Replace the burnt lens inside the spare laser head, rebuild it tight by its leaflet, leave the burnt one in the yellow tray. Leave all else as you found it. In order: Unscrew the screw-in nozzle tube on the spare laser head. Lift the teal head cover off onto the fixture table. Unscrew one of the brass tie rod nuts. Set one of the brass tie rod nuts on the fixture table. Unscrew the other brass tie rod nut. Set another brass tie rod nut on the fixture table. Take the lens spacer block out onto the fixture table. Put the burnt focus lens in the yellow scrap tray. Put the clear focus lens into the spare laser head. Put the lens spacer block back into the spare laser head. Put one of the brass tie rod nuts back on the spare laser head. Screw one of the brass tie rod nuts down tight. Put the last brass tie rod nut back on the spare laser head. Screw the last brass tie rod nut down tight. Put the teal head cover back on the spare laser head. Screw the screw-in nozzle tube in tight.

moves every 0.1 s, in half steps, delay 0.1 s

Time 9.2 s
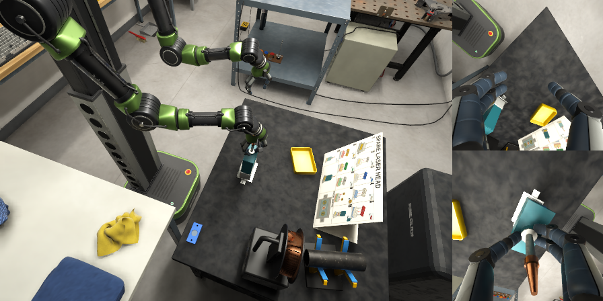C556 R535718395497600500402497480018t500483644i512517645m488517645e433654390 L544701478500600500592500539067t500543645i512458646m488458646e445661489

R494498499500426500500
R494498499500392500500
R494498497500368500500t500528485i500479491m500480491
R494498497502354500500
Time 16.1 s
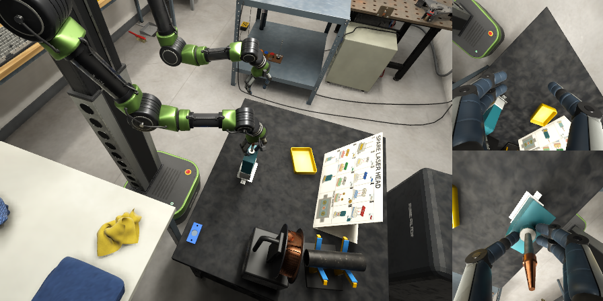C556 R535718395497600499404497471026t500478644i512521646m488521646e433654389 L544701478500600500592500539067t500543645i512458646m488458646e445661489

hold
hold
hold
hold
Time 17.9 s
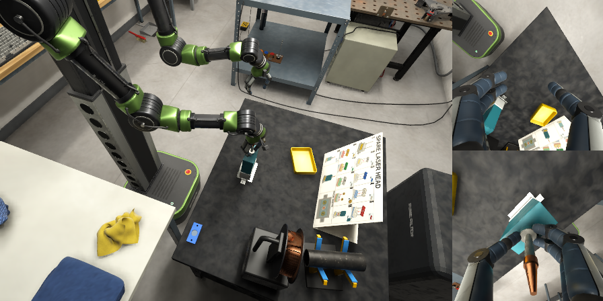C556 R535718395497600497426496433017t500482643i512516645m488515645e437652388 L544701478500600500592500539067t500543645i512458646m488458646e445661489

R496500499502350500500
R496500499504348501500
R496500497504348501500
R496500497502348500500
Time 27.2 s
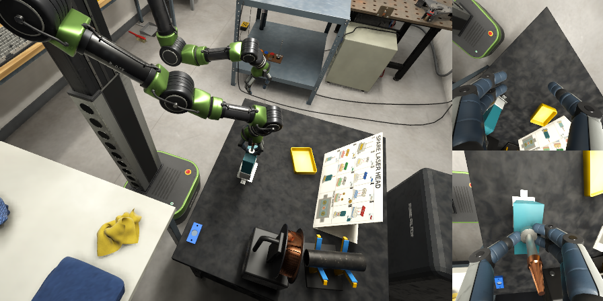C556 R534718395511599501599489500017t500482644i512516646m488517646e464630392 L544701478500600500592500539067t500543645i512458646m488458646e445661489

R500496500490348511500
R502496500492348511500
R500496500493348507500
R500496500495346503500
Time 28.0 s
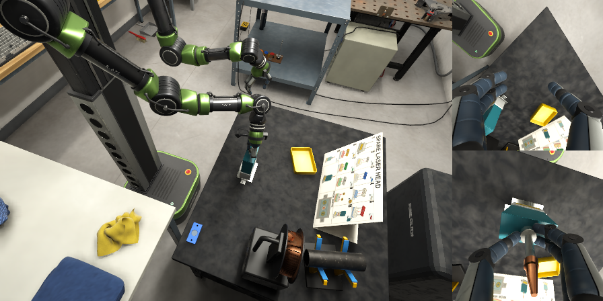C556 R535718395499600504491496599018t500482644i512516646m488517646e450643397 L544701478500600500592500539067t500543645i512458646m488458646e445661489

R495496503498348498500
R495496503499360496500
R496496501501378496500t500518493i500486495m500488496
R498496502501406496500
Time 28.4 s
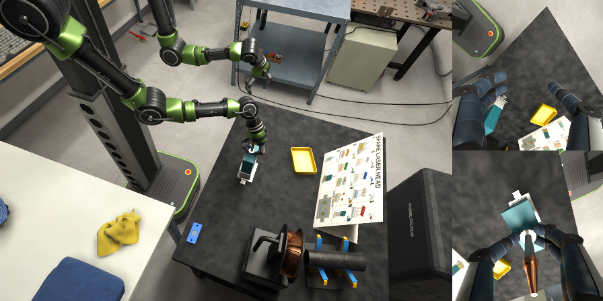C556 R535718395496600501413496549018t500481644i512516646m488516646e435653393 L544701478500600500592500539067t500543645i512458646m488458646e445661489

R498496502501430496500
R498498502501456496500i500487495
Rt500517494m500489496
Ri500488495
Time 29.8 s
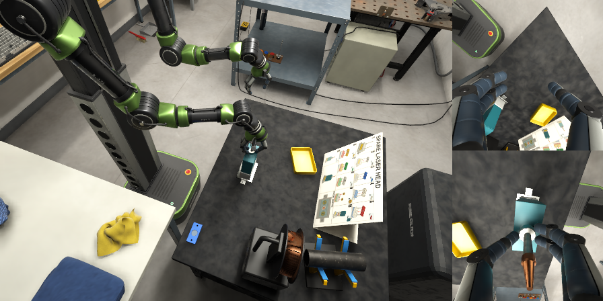C556 R535717395497600500401497514025t500477645i512519647m488519646e432654391 L544701478500600500592500539067t500543645i512458646m488458646e445661489

R498496500500600502500m500504500
R498498500500626500500t500499500
R498498500498642500500
R500496498498648500500
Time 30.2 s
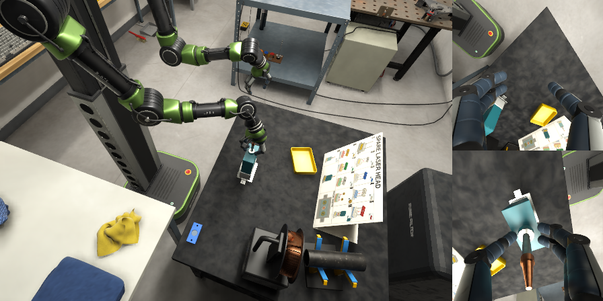C556 R534717395497600503432496574033t500474645i512524647m488524646e439651395 L544701478500600500592500539067t500543645i512458646m488458646e445661489

R500496498496650499500
R498496498496650499500
R496496497498650502500
R496496497500652500500
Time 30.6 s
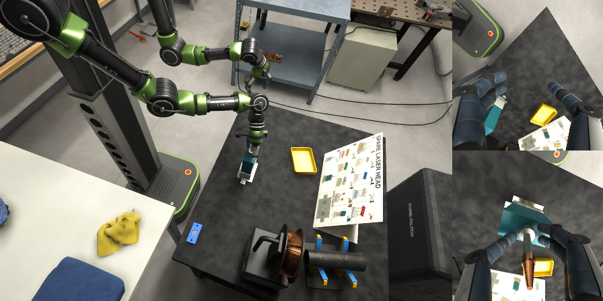C556 R535717395501600504502496600033t500474645i512524647m488524646e449644397 L544701478500600500592500539067t500543645i512458646m488458646e445661489

R494496497503652496500
R492496499505652493500
R490496499507650491500
R490496499509650491500
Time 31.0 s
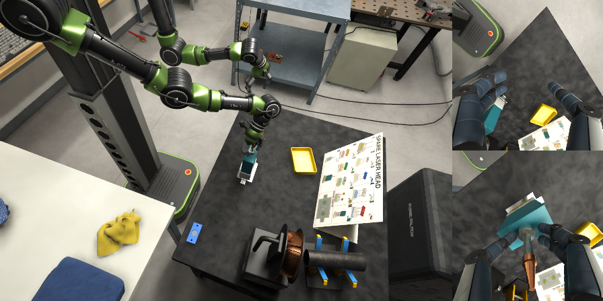C556 R535717395508600502585492552033t500474645i512524647m488524646e463632396 L544701478500600500592500539067t500543645i512458646m488458646e445661489

R492496499510650497500
R496498499512650504500
R498496502511652510500
R498498502510652512500
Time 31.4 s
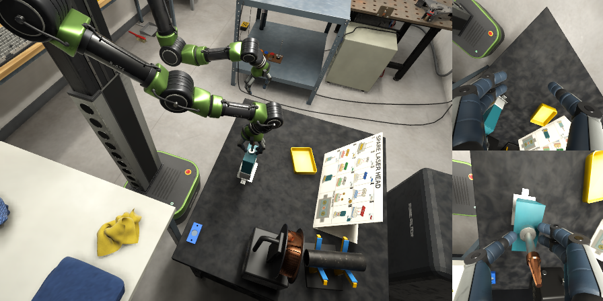C556 R535717395509600498594491468033t500474645i512524647m488524646e464631390 L544701478500600500592500539067t500543645i512458646m488458646e445661489

R500496502509652509500
R498498502507652507500
R498498500504652503500
R496498501504652501500
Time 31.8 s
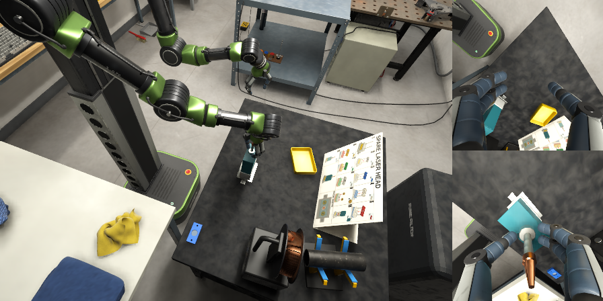C556 R535717395502600496545496411033t500474645i512524647m488524646e459636386 L544701478500600500592500539067t500543645i512458646m488458646e445661489

R498498502502652498500
R498498502503652496500
R500498502501650496500
R500500502501646496500
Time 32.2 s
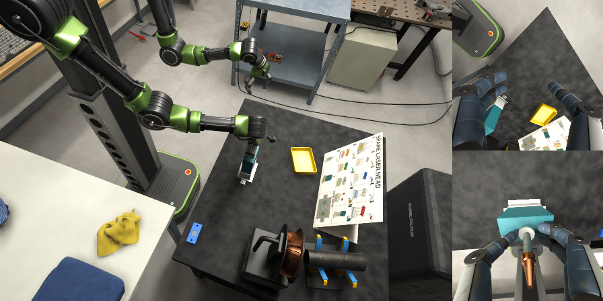C556 R534717395497600496459495409033t500474645i512524647m488524646e445647386 L544701478500600500592500539067t500543645i512458646m488458646e445661489

R500500502501632494500
R502500502501610494500
R502502500499584494500
R502502500499558496500
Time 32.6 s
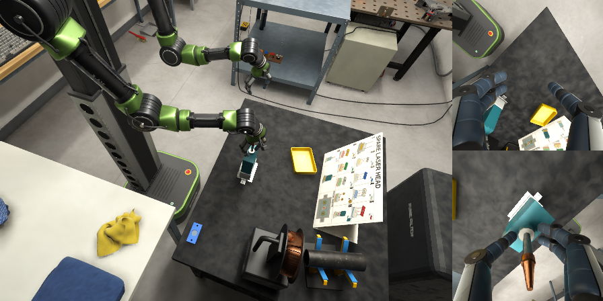C556 R535717395496600499408496460033t500474645i512524647m488524646e434653388 L544701478500600500592500539067t500543645i512458646m488458646e445661489

R500500500498534498500
hold
hold
hold
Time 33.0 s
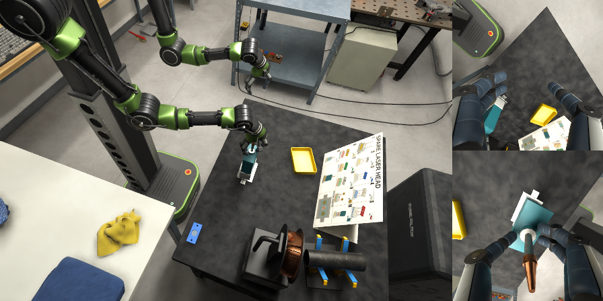C556 R535717395497600499402497480033t500474645i512524647m488524646e433654390 L544701478500600500592500539067t500543645i512458646m488458646e445661489

hold
Rt500505500i500495500m500495500
hold
Rt500505500i500495500
Rt500501500i500499500m500499500
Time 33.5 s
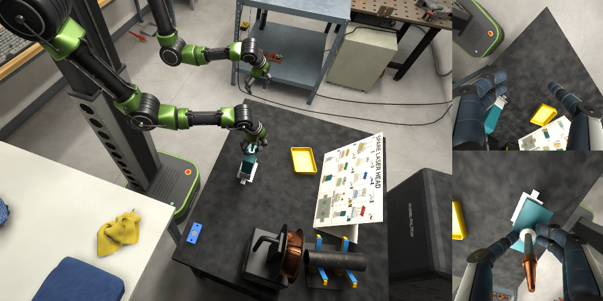C556 R535717395497600499402497480024t500479646i512520647m488520646e433654390 L544701478500600500592500539067t500543645i512458646m488458646e445661489

Rt500513495i500491497m500491497
Rt500524489i500482493m500482493
Rt500531483i500476489m500477490
R496498499t500529485i500478490m500479491
R494498499502492500500i500477490m500479491
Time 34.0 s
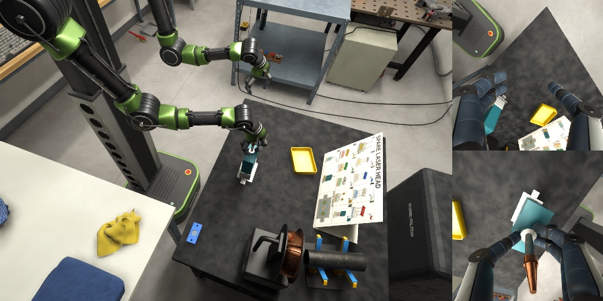C556 R535718395497600499402497480017t500482644i512517645m488516645e433654390 L544701478500600500592500539067t500543645i512458646m488458646e445661489

R494500499502468500500
R494502499502438500500
R494502499502402500500
R494502499502376500500
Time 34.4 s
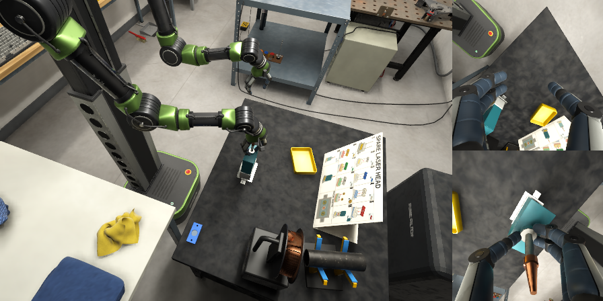C556 R535718395497600499406497465017t500482644i512517645m488515645e434653389 L544701478500600500592500539067t500543645i512458646m488458646e445661489

R494502499502358500500
R494500499502352498500
R496500497502348500500t500527486i500478491m500481492
R496500497504348501500
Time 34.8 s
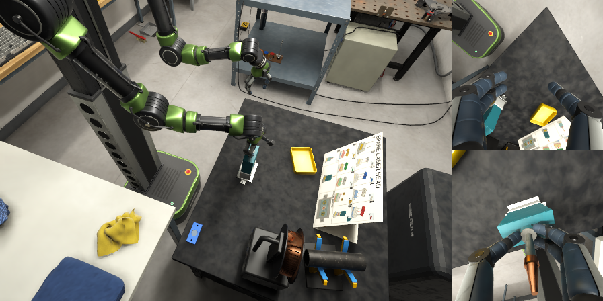C556 R535718396499600496466496406017t500482644i512517645m488515645e446647386 L544701478500600500592500539067t500543645i512458646m488458646e445661489

R496500497504348503500
R496500497502348500500
R496500497501348496500
R496500497499348492500
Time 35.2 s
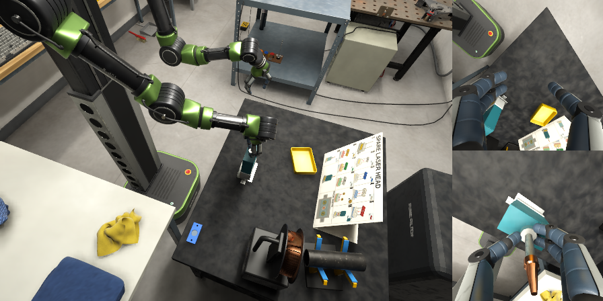C556 R535718395502600496542496409017t500482644i512517645m488516645e458637385 L544701478500600500592500539067t500543645i512458646m488458646e445661489

R496500497495348489500
R496500499493348491500
R496500499491348495500t500528486i500478490m500480491
R498500500490348503500
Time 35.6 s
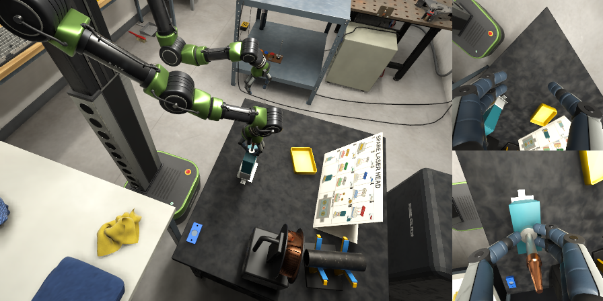C556 R534718395510600499596490474017t500482643i512517646m488516645e465630390 L544701478500600500592500539067t500543645i512458646m488458646e445661489

R500500500491348507500
R502500500490348511500
R500500502493348509500
R500500502493346507500
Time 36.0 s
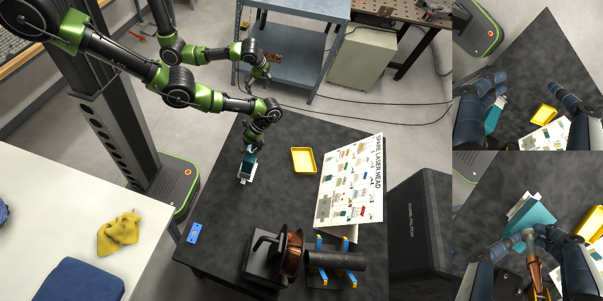C556 R535718395507600503581493558017t500482643i512517646m488516645e464630396 L544701478500600500592500539067t500543645i512458646m488458646e445661489

R498500502495346503500
R498500502496346501500
R497500504496348499500
R495500503498348498500
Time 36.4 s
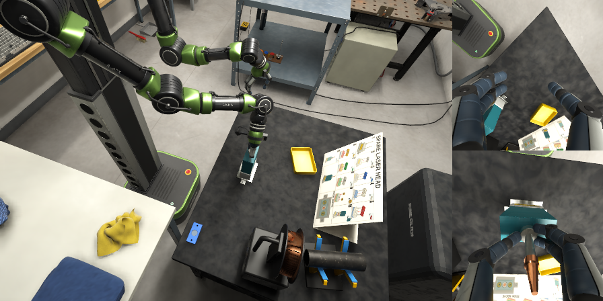C556 R535718395500600504506496600017t500482644i512517645m488515645e452642398 L544701478500600500592500539067t500543645i512458646m488458646e445661489

R495500503498348498500
R495500503498352498500
R494500501498366498500
R494500501499386496500
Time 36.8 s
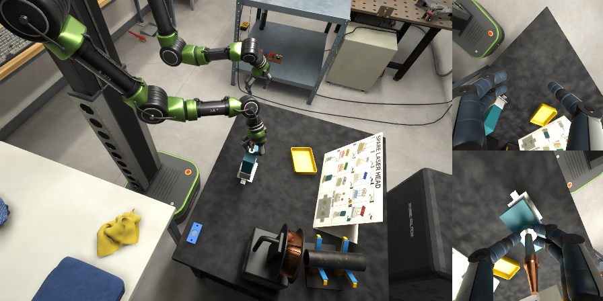C556 R535718395497600502421496561017t500482644i512517645m488515645e436652394 L544701478500600500592500539067t500543645i512458646m488458646e445661489

R494500501501412496500
R496500499501436496500
R496500499500462498500
hold
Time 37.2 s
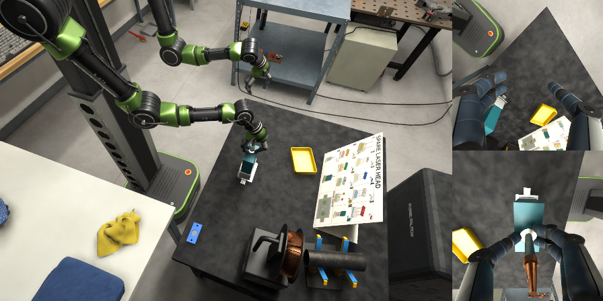C556 R535718395497600501402497518017t500482644i512517645m488515645e433654392 L544701478500600500592500539067t500543645i512458646m488458646e445661489

hold
hold
hold
R494498499t500520492i500484494m500485495
Rt500506498i500495499m500496499
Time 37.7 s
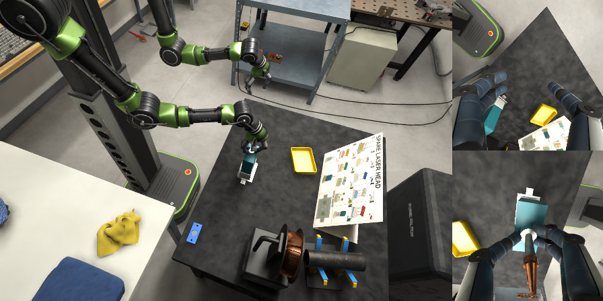C556 R535717395497600500401497511017t500482644i512517645m488515645e433654391 L544701478500600500592500539067t500543645i512458646m488458646e445661489

R494496499t500499500i500501500m500501500
R496494499500504500500t500498500i500502500m500502500
R496494499500524500500t500498500i500503500m500503500
R496492499500548500500i500503500m500503500
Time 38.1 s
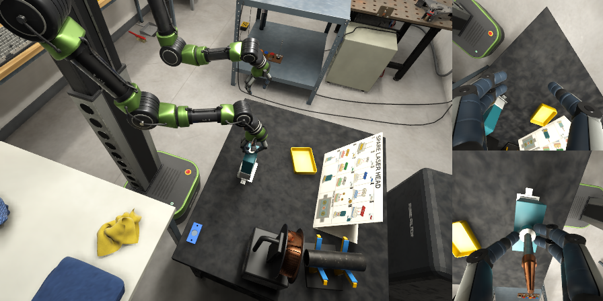C556 R535717395497600500401497514023t500478645i512519646m488518646e433654391 L544701478500600500592500539067t500543645i512458646m488458646e445661489

R496494499500582500500t500500499
R498496498500608500500
R498498498498624500500
R498498498498630498500
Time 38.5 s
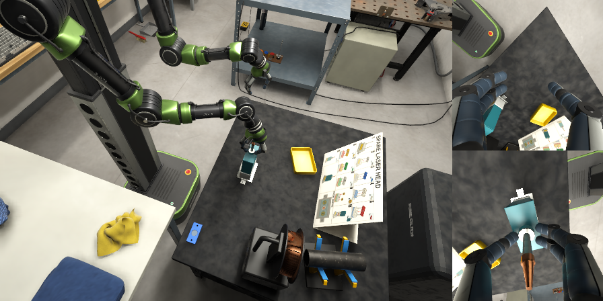C556 R534717395497600502418496556026t500477644i512521646m488520645e435653393 L544701478500600500592500539067t500543645i512458646m488458646e445661489

R500496500498630498500
R500496500498630500500
R498496500498630500500
R498498500498630500500
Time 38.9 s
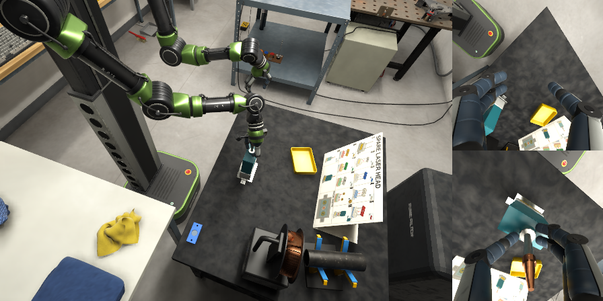C556 R535717395500600504479497598026t500477644i512521646m488520646e445647397 L544701478500600500592500539067t500543645i512458646m488458646e445661489

R496498499500632500500
R496498497500628498500
R494498497501616496500
R494500497503600496500
